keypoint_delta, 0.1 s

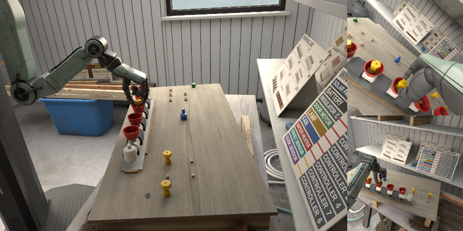R -172 414 1004, 0 100 0, 100 0 2, 16, tips 19 31 149, 22 78 150, 8 54 84, -14 50 74. Base. Camera 1264, -3 44 90, 100 7 0

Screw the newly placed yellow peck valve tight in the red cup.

R500500500505500500495500500t486504500i513496500m500500499r500500499 B500500500
